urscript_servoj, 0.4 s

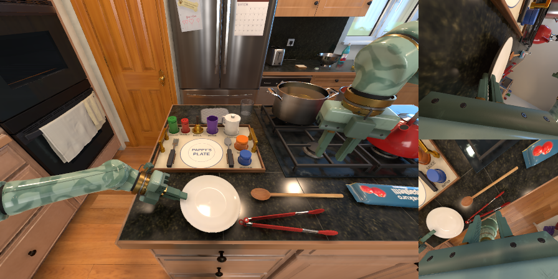R joints 133 59 -115 113 -106 111 -145, 410 -292 248, 0 0 -100, -35 -94 1, 33. L joints 69 53 -91 106 134 -40 31, 415 88 44, 0 -84 -54, 1 -54 84, 4. Torso joints 376. Base. Head 0 39. Camera 139 0 510, 78 0 -63, 0 -100 0
servoj([2.3190, 1.0296, -2.0014, 1.9790, -1.8422, 1.9306, -2.5347]) # right
rq_move(178) # right
servoj([1.1996, 0.9324, -1.5853, 1.8560, 2.3319, -0.6972, 0.5413]) # left
rq_move(246) # left
set_torso([0.376])
set_base([0.000, 0.000, 0.0000])
set_head([0.0006, 0.6809])

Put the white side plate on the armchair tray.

servoj([1.1266, 0.9493, -1.4893, 1.8476, 2.4677, -0.7290, 0.4244]) # left
rq_move(255) # left
